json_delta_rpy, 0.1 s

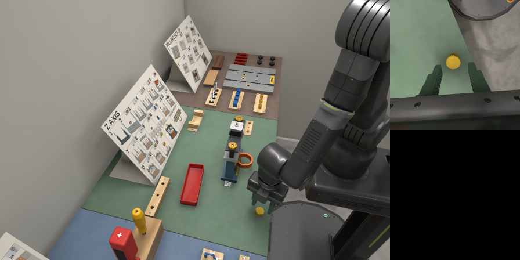R 317 223 50, 0 0 -100, -94 35 0, 44. Base. Camera 388 728 811, 21 -71 -67, -96 -27 -2

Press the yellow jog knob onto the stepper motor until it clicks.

{"arm": {"position": {"x": 1.4, "y": 0.2, "z": -8.7}}}
